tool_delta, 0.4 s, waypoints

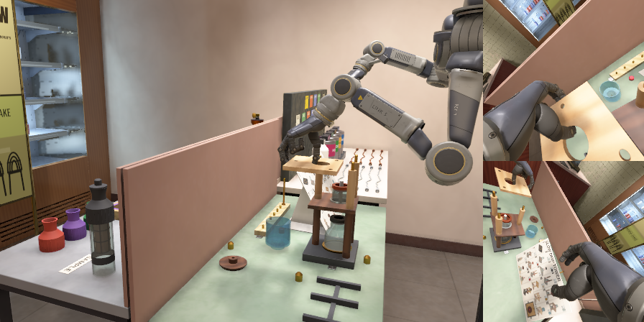R 419 85 1502, 0 100 0, -95 0 -32, 51, tips 16 13 125, 24 79 125, 7 80 125, -10 40 66, -22 39 59. L 170 223 1048, 0 100 0, 93 0 -36, 58, tips 15 -10 124, 24 -83 125, 6 -83 125, -10 -43 56, -22 -42 51. Base. Camera 559, 0 21 98, 100 -1 0

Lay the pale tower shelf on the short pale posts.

R500500500t500500500i500500500r500500500l501500499 L590510458500501500485t501479497i500511499m500510498r500500500l500500500 B500500500
